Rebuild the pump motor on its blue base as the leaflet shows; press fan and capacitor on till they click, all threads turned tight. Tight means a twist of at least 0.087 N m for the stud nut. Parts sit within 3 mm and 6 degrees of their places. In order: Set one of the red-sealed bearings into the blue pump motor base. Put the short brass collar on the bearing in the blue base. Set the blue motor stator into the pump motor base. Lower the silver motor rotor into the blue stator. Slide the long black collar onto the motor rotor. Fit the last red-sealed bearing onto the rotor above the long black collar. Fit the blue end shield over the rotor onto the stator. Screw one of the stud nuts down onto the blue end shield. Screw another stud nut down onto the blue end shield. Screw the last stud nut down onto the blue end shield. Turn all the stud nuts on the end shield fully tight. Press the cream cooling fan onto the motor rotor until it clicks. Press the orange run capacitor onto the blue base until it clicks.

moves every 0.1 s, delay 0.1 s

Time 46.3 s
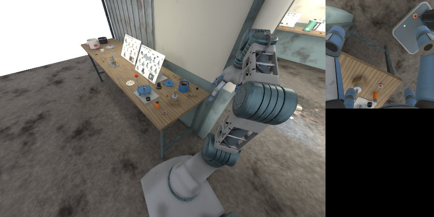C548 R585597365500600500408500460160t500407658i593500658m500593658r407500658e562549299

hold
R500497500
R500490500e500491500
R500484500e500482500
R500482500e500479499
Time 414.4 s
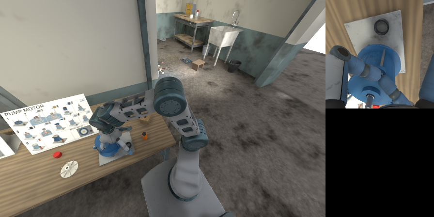C548 R429650322484598512441500420002t500490628i626500636m500510628r376500638e505556313

R500500500499536501500
R500500500495536504500
R500500500491533508500
R500500500493520507500
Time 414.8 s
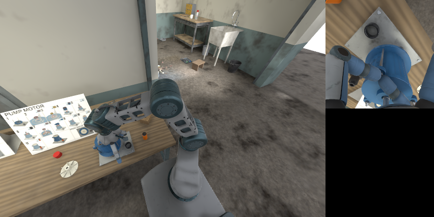C548 R429650322488598514408495460001t500490628i626500636m500510628r376500638e502557311

R500500500497507503500
hold
hold
Rt500507493m500489488
Rt500503498m500496496r499500500
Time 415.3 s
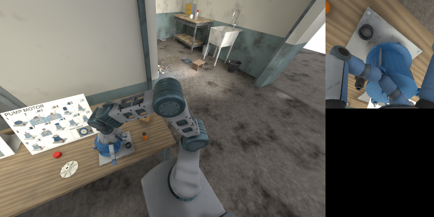C548 R429650321485598512405489472001t500490627i626500636m500511629r376500638e504557312

Rt500499500m500501500r499500500
Rt500496500m500503500r501500501
Rt500494500m500505500r500500499
R500500501t500496500m500505500r499500498
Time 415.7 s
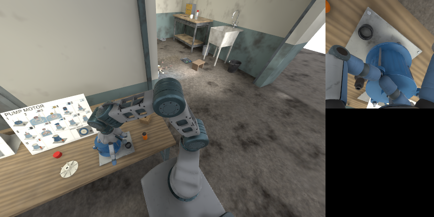C548 R429650321485598512405489472005t500488627i626500636m500512628r376500638e505557312

Rt500498500i499500501r501500500
Rm500501499r500500501
Ri498500502r500500501
Rr500500501
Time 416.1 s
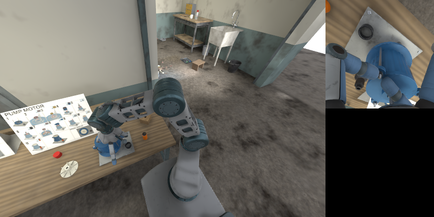C548 R429650322485598511405489472012t500485627i626500636m500516628r376500638e504557312

Rr499500500
hold
hold
R500491500
R500482500499500499500
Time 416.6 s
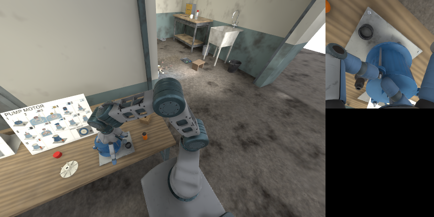C548 R429649321485598511405489472012t500485627i624500638m500516628r376500638e504557312

R498473500494499492500
R494470502489494485500
R481471513491478487500e464513518
R469477524495461493500e460518519
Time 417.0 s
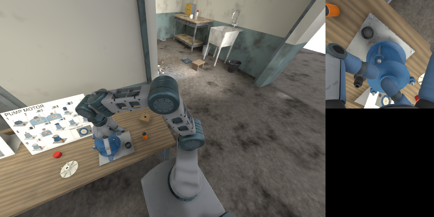C548 R427638322498600501406498466012t500485627i624500638m500516628r376500638e501557315

R462492529497453498500
R461508529497452500500
R467518524497459501500
R477519517498469501500
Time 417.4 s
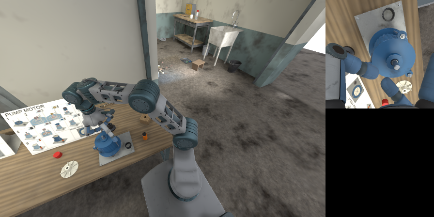C548 R413637333502600496446498416012t500485627i624500638m500516628r376500638e484565323

R489512509499482501500
R496505503
hold
hold
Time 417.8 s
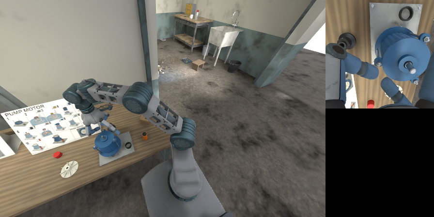C548 R408641336503600495466496406012t500485627i624500638m500516628r376500638e477570327

R500507500500493494500
R500514500500487488500
R499517499500487488500e473529501
R500515499500492492500e482529502
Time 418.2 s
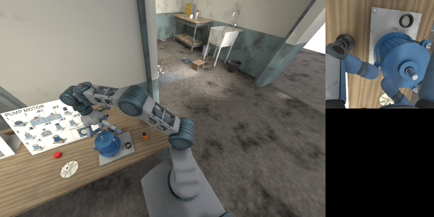C548 R409645336514599496477499403012t500485627i624500638m500516628r376500638e472574326

R502513500500496496500
R501513500
R500506500
hold
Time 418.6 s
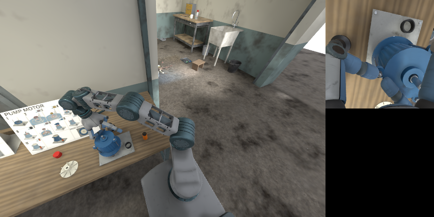C548 R409649336519598497483500402012t500485627i624500638m500516628r376500638e467583327

hold
hold
R500500500
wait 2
R500500501
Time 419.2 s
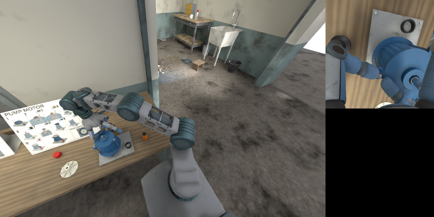C548 R409650336519598497482500402012t500485627i624500638m500516628r376500638e467584327

hold
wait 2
Rt500505500m500495500
hold
Rt500505500m500495500
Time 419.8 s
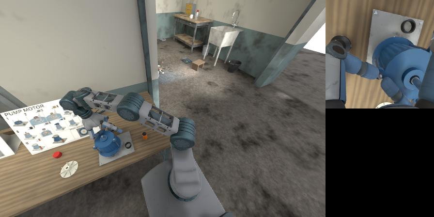C548 R409650337519598497482500402010t500486627i624500638m500515628r376500638e467584328

Rt500505500m500495500
Rt500505500m500500499
Rt500503497i497500503m500495495r502500502
Rt500505492i494500505m500489488r505500504
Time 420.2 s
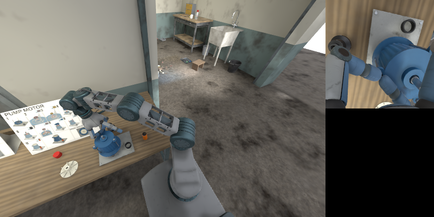C548 R409650337519598497482500402002t500491629i624500638m500512629r376500638e467584328

Rt500507490i493500506m500484484r507500506
Ri493500505m500485485r507500506
Rt500509491i493500505r507500505
Rt500509492i508500492r494500495
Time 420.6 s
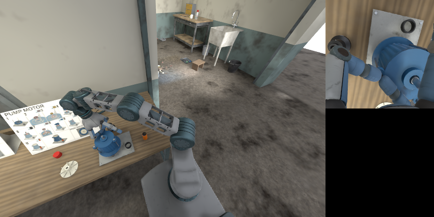C548 R409650337519598497482500402002t500490627i618500643m500511627r382500643e467584328

Rr495500495
Rr493500494
Rr495500495
Ri504500497r495500495
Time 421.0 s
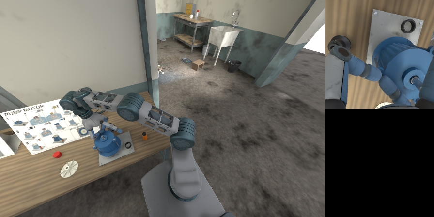C548 R409650337519598497482500402002t500491627i622500639m500511628r379500640e467584328

hold
hold
hold
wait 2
R500499501500515500500
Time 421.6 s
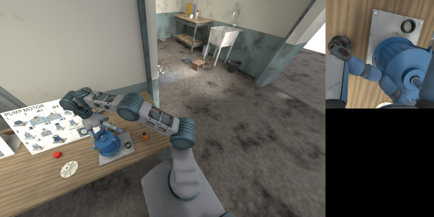C548 R409650337519598497482500402002t500491627i626500636m500511628r375500636e467584328

R500499501500530500500
R500499500500537500500
R500499500500538501500
R500499500500538500500
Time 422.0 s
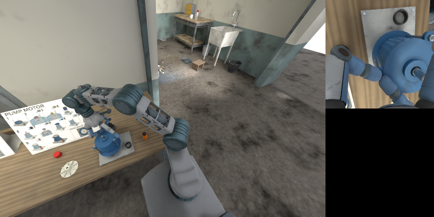C548 R409650336517598491451500413002t500491628i626500636m500511628r375500636e467572328

R500499501500538500500
R500499501500538500500
R500499501500538500500
R500499501499538500500
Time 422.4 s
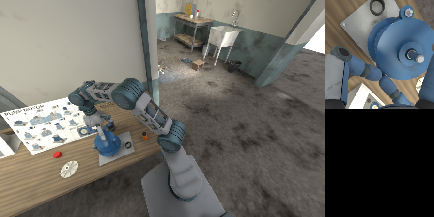C548 R408650336509598484413500452002t500491628i626500636m500511628r375500636e468566329

R500499501499537500500
R500499501500532500500
R500499501500527500500
R500499502500524500500
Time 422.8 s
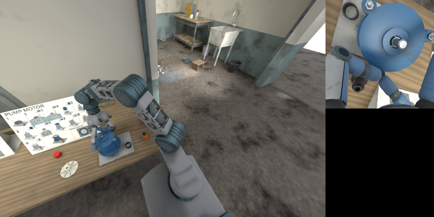C548 R408650336500598481400500500002t500491628i626500636m500511628r375500636e472562328

R500499502500524500500
R500499502500524500500
R500499502500522500500
R501499502500514500500
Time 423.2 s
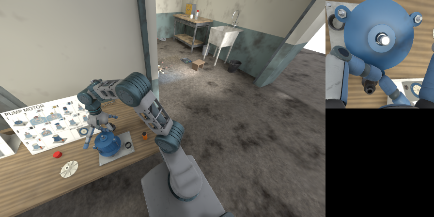C548 R408650336494598482406500534002t500491628i626500636m500511628r375500636e475560326

R501499502500506500500
hold
hold
hold
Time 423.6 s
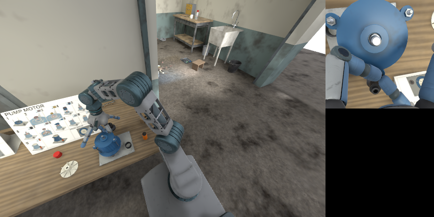C548 R408650336492598483411500545002t500491628i626500636m500511628r375500636e476559326

Rt500507493m500488488
Rt500503498m500495496r499500500
Rt500499500m500501500r501500500
Rt500497500m500503500r501500500
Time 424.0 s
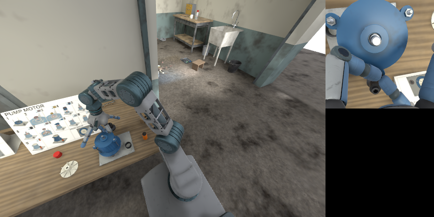C548 R408650336492598483411500545002t500490628i626500636m500511628r374500636e476559326

R500500501t500495500m500505500
Rt500495500r499500499
Ri499500501m500502500r498500499
Ri498500502r500500501
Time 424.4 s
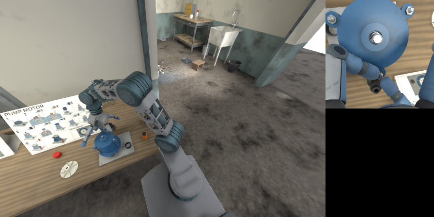C548 R408650336492598483411500546011t500485628i626500636m500515628r378500639e476559326

Rr500500501
Rm500500499r499500500
hold
hold
hold
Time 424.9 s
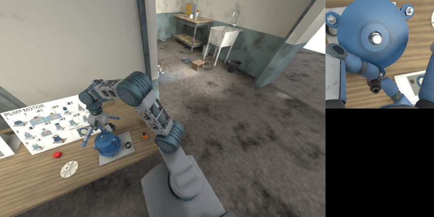C548 R408650336492598483411500546012t500485628i624500638m500515627r376500638e476559326

R500500500500497501500
R500500500501481502500e501505505
R500500499502464504500
R501501500501455503500
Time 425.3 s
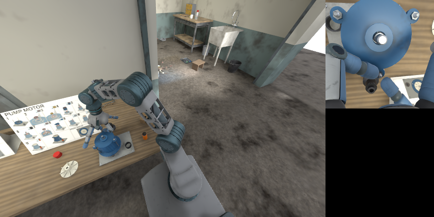C548 R408650336493598483404498529012t500485628i624500638m500515627r376500638e476560326

R500501500501452501500
R500501500501452497500
R500500499500455495500
R500500499500471496500
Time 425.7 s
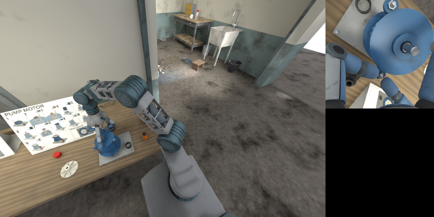C548 R408650336505598483408498461012t500485628i624500638m500515627r376500638e471564328

R500500500
hold
hold
hold
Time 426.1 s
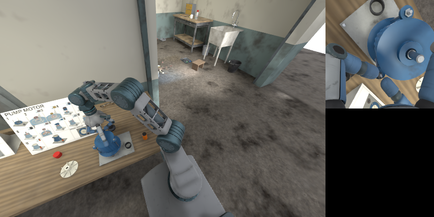C548 R408650336511598484416500446012t500485628i624500638m500515627r376500638e467567328

hold
Rt500505499m500495500
hold
Rt500505500m500495500
Rt500505500m500495500
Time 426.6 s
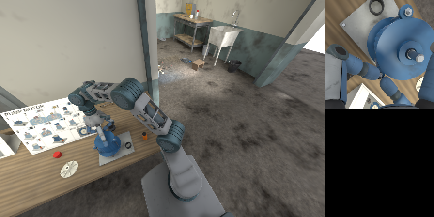C548 R408650336511598484416500446005t500488627i624500638m500512627r376500638e467567328

Rt500499500m500499500
Rt500503496i497500503m500495494r502500502
Rt500506492i494500505m500489488r505500505
Rt500509491i493500506m500486485r507500506
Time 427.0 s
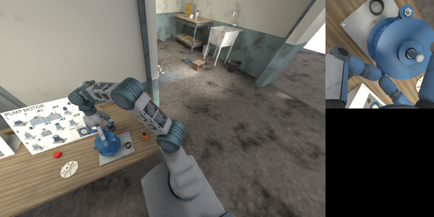C548 R408650336511598484416500446002t500490627i624500638m500511628r376500638e467567328

Ri493500505r507500506
Ri493500505r507500505
Ri493500505r507500505
Ri493500505r507500505
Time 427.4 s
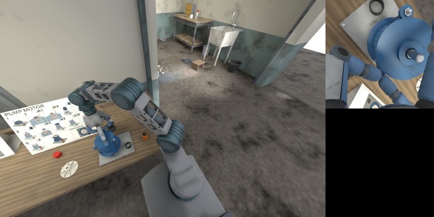C548 R408650336511598484416500446002t500490627i616500645m500511627r384500645e467567328

Ri493500505r507500505
Ri493500504r507500505
Rt500509493i511500492r493500495
Rr493500495
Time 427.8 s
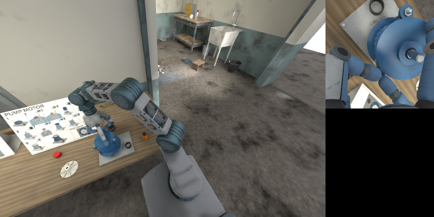C548 R408650336511598484416500446002t500490627i608500650m500511627r392500651e467567328

Ri513500491r494500496
Ri509500492r495500496
Ri506500494r495500496
Ri504500496r495500496
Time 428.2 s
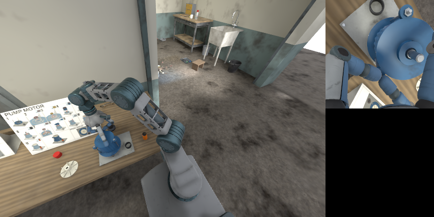C548 R408650336511598484416500446002t500490627i622500640m500511628r385500646e467567328

Ri504500496r495500496
hold
hold
hold
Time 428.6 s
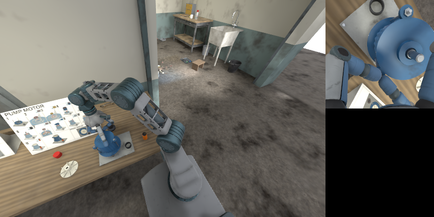C548 R408650336511598484416500446002t500490627i627500635m500511628r379500641e467567328

hold
R500500500500514500500
R501500501500529500500
R501500501500536500500
R501500501500536500500
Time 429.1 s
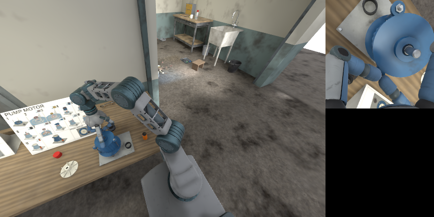C548 R408650336507598482407500464002t500490627i627500635m500511628r379500641e469565328

R501500501500532500500
R501500501500527500500
R501500500500523500500
R500500500500523500500
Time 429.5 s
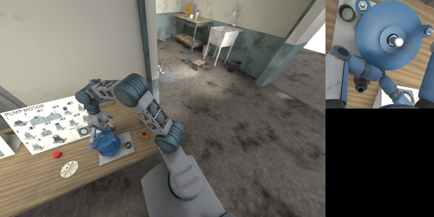C548 R408650336498598481400500509002t500490628i627500635m500511629r379500641e472562327

R500501500500523500500
R500501501500523500500
R501501501499522498500r496500496
R501501500498522495500
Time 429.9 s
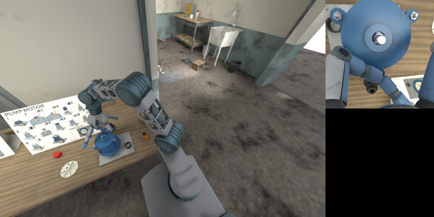C548 R408650336492598483409500541000t500492626i627500635m500511629r379500641e475559326

R501501500497522492500r496500496
R501501500497521490500r496500496
R501501500498517491500r496500496
R500502500499513492500
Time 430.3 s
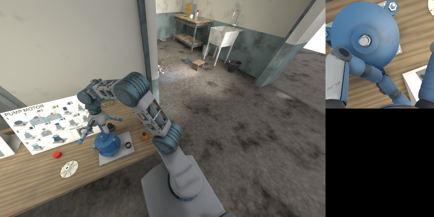C548 R408650336496598482427510567000t500492626i627500635m500511628r374500636e473559325

R500502500500512493500
R500502500500511493500
R500502500500507496500
R500502500500502498500
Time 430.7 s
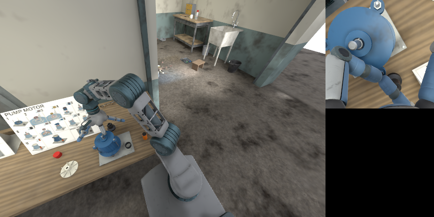C548 R408650336502598481442517579000t500492626i627500635m500511628r372500634e469561325

Rm500486485
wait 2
Rt500504497m500492493
Rt500499500m500500499
Rt500498500m500502500
Rt500495500m500505500
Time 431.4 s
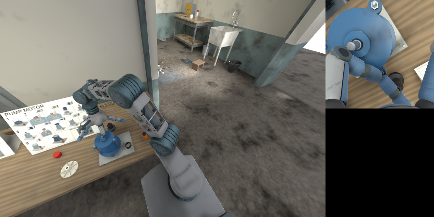C548 R408650336503598481444517581001t500491626i627500635m500511628r371500634e468561325

hold
hold
Rt500498501i499500501r501500501
hold
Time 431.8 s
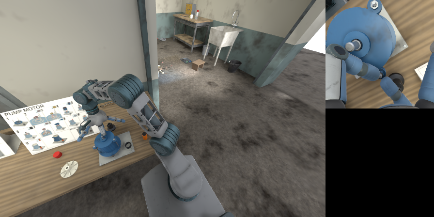C548 R408650336504598481443518581010t500486626i627500635m500516628r372500634e468561325

Ri498500502r503500503
Ri498500502
Rt500499501i498500502r503500503
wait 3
R500500500500503499500
R500500500502516496500
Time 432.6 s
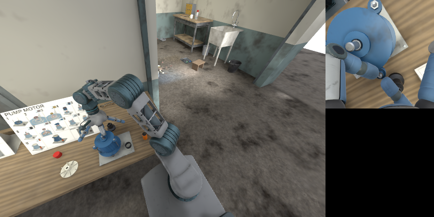C548 R408650336504598481443518580012t500485628i625500638m500516628r376500638e468561325

R499500500503530492500
R500500499507537489500
R500501499510538486500
R500500499513538486500e487502485
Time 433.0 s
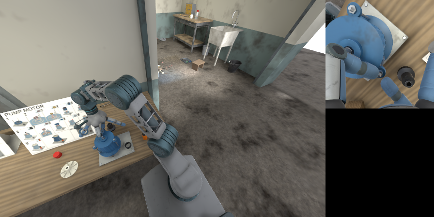C548 R408650336507598484477517596012t500485628i625500638m500516628r376500638e466561322

R500500500514535488500
R500500500510522493500
hold
R500499500501501500500
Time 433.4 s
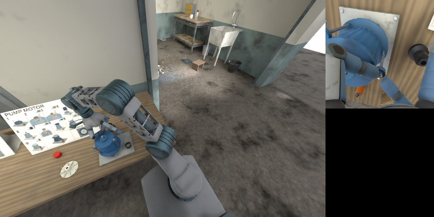C548 R409650336518598494525501597012t500485628i625500638m500516628r376500638e461562317

hold
hold
R500501500500508500500
R500500500500515500500
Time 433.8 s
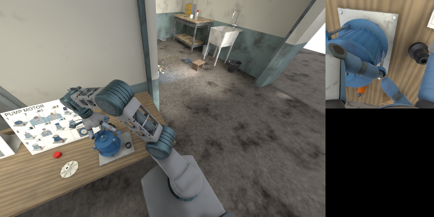C548 R408650336518598495526500597012t500485628i625500638m500516628r376500638e461562317

R500500500500512500500
hold
hold
hold
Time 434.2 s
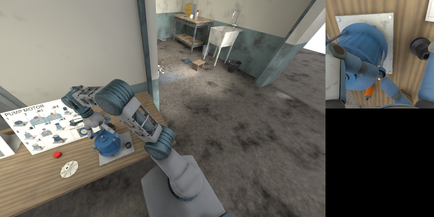C548 R408650336517598492540500592012t500485628i625500638m500516628r376500638e461561317

Rt500505500m500494500
hold
Rt500505500
Rt500505499m500494499
Rt500502498i499500501m500497497r501500501
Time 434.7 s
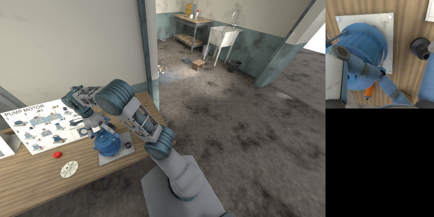C548 R408650336517598492540500592003t500489628i625500638m500511628r376500638e461561317

Ri497500503m500496496r504500503
Ri496500504r504500504
Rr505500504
Rt500502498m500496496r505500504
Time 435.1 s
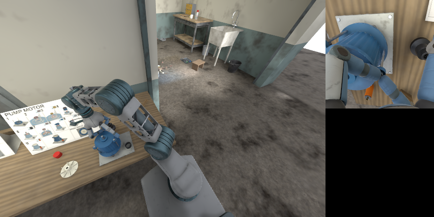C548 R408650336517598492540500592002t500489628i622500640m500511628r379500640e461561317

Ri504500496r496500495
Rr493500493
hold
Ri504500496
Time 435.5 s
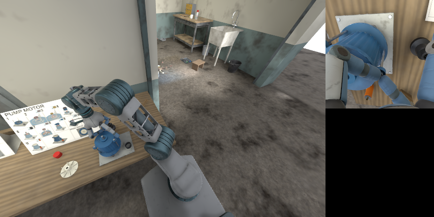C548 R408650336517598492540500592002t500489627i623500639m500511628r378500639e461561317

Ri504500496
Ri504500496
Rr497500498
hold
hold
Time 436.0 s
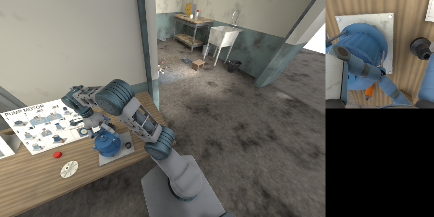C548 R408650336517598492540500592002t500489627i628500634m500511628r375500637e461561317

hold
R500500500500509500500
R500500500500518500500
R500500500500522500500
